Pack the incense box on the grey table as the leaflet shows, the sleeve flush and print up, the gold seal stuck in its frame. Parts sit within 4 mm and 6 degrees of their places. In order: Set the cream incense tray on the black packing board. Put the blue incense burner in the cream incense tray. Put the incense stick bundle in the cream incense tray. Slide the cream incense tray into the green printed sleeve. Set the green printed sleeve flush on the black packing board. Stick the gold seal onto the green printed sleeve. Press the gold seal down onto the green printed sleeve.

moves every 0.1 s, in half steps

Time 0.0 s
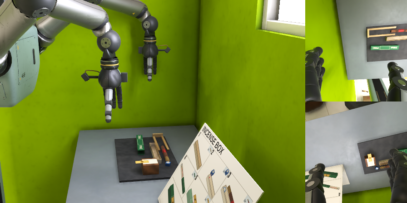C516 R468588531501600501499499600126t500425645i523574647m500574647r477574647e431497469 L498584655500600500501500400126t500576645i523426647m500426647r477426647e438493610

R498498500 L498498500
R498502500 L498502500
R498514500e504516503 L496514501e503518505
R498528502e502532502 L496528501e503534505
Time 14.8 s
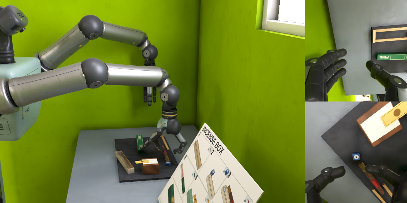C516 R518642564500600500407500537035t500471628i523603629m500524631r477602629e452556527 L497617655500600500501500400039t500529645i523472647m500472647r477472647e437525610

Rt500503500i500500499m500499500r500500499
R496512497498498498500i500500499m500501500r500500499
R496532497498496498500i500501499r500501499
R494544497500494500500
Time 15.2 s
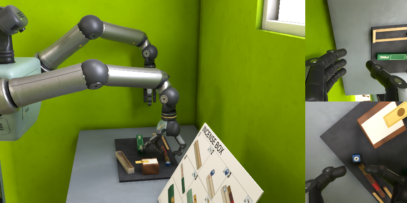C516 R518645564501600499407501536032t500473629i523602629m500523630r477602629e453557527 L497617655500600500501500400039t500529645i523472647m500472647r477472647e437525610

R494548497t500501500
R496542497500498498500
R496532497500498498500
R496516497
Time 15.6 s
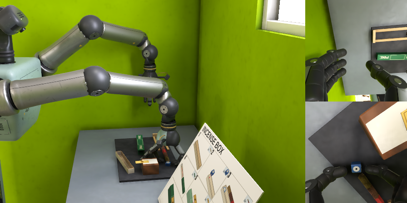C516 R518654563501600500406501533032t500474629i523603629m500524630r477603629e454562526 L497617655500600500501500400039t500529645i523472647m500472647r477472647e437525610

hold
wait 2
Rt500504500m500496500
Rt500508500m500493500
Rt500511500m500490500
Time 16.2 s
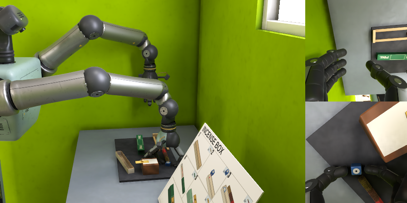C516 R518655563501600500406501533027t500477629i523603629m500521630r477603629e454563526 L497617655500600500501500400039t500529645i523472647m500472647r477472647e437525610

Rt500500499i500499501m500499499r500499501
Rt500497500m500499500
Rt500497500m500499500
Rt500501499i500497502m500495499r500497502
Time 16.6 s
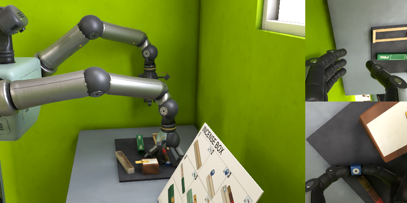C516 R518655563501600500406501533022t500478629i523602629m500518630r477602629e454563526 L497617655500600500501500400039t500529645i523472647m500472647r477472647e437525610

Rt500501499i500499501m500500501r500499501
Rt500504500i500501499m500498501r500501499
Rt500505500m500497500
Rm500497500
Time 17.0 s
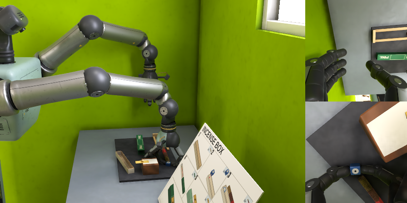C516 R518655563501600500406501533017t500481629i523602630m500515631r477602630e454563526 L497617655500600500501500400039t500529645i523472647m500472647r477472647e437525610

Rt500500499m500498499
Rt500501498i500497503m500495497r500497502
Rt500503498i500494505m500493496r500494505
Rm500494497r500494505
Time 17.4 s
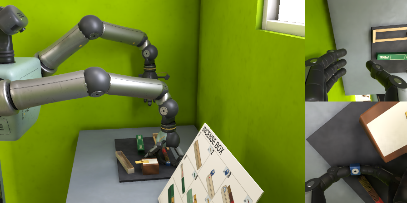C516 R518655563501600500406501533016t500481629i523602630m500514630r477601631e454563526 L497617655500600500501500400039t500529645i523472647m500472647r477472647e437525610

Ri500494505m500494498r500494505
Rt500504499i500494505r500494505
Ri500494505r500494505
Ri500494505m500494497r500493505
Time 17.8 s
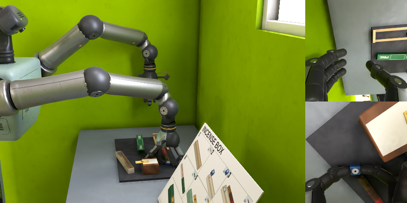C516 R518655563501600500406501533015t500482629i523596635m500514631r477596634e454563526 L497617655500600500501500400039t500529645i523472647m500472647r477472647e437525610

R498490498i500493505
R498476498e497486508
R483468505500492498500r500493504e497472495
R461464513500482500500i500497502r500493504e495462483
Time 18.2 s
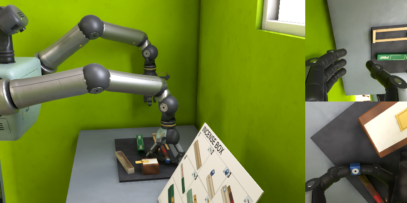C516 R517651564501600500405501531015t500482629i523590639m500514631r477589639e454559525 L498617655500600500501500400039t500529645i523472647m500472647r477472647e437525610

R439464521500474500500i500497502r500493504e493456472
R421466530500468500500r500493504e491454470
R408470536500464500500e491458474
R404474537500464500500r500495502e489464482
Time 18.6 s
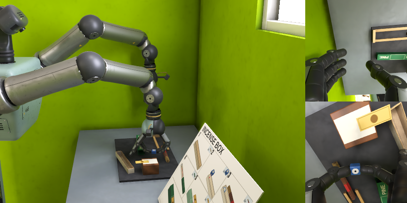C516 R501644570501600500400501508015t500482629i523587641m500514631r477582644e452548517 L497617655500600500501500400039t500529645i523472647m500472647r477472647e437525610

R401476539500464500500e488466490
R401478539500464502500
R406482537502464502500
R412488535502466502500
